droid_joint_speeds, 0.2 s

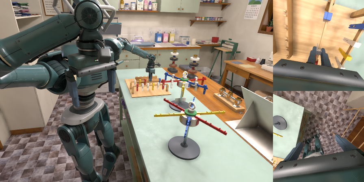R joints 147 70 -111 110 -60 114 -117, 331 -344 1290, -1 0 -100, -35 -94 0, 110. L joints 85 111 -112 78 -83 64 0, 168 697 933, 0 0 -100, 57 -82 0, 16. Torso joints 492. Base. Camera 602 -693 1511, -34 83 -44, 92 39 3

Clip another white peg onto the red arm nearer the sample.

[0.00, 0.01, 0.00, 0.00, 0.00, 0.00, 0.00, 0.00, -0.05, 0.08, 0.22, 0.07, -0.05, 0.17, 0.01, 1.00, 0.000, 0.000, 0.000, 0.00]
